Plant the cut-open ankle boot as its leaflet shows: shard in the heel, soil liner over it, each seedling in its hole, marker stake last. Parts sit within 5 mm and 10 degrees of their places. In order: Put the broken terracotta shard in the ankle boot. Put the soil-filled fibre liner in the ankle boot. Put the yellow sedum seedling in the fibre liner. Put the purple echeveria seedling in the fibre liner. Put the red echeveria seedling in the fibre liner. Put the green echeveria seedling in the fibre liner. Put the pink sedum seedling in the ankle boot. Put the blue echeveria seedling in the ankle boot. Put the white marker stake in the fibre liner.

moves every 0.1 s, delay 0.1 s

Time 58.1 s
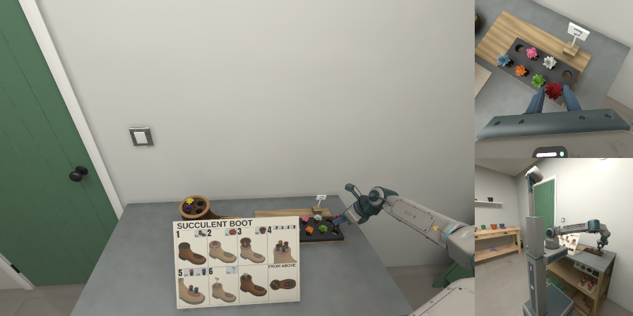C534 R610676403471588537579500561038e627599299

R461464502e487467504
R456469503500498500500
R454473503
R453477503500498501500
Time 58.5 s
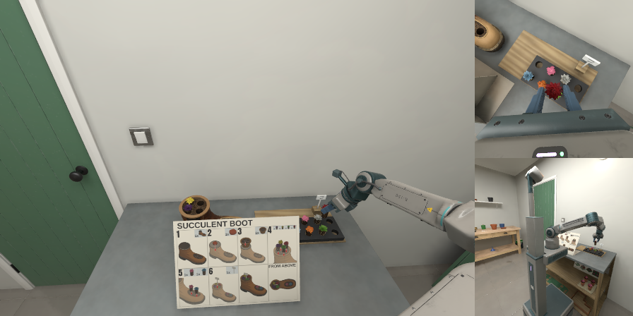C534 R595663404471588536577500563038e622585300

R451480503
R450482503500498500500
R449484503
R449485503500498500500
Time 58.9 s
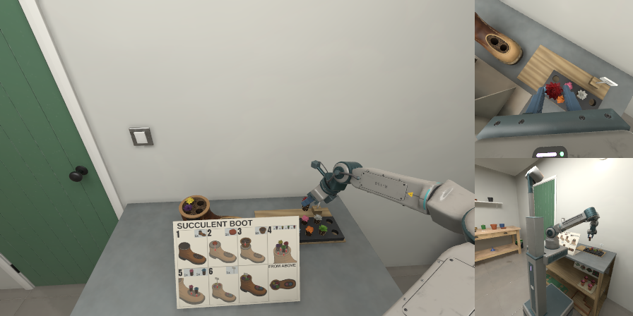C534 R574654405469588536576500565038e614575304

R449487503
R449489503500498500500
R448490503
R448490503500498500500
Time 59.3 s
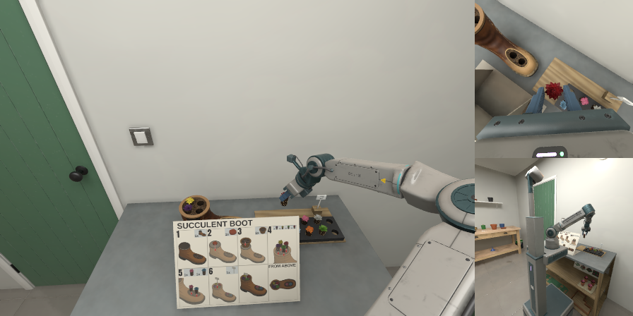C534 R549647407468588535574500568038e605568311

R448491503
R448492504500498501500
R447493504e468489519
R447494503500498500500e466489518
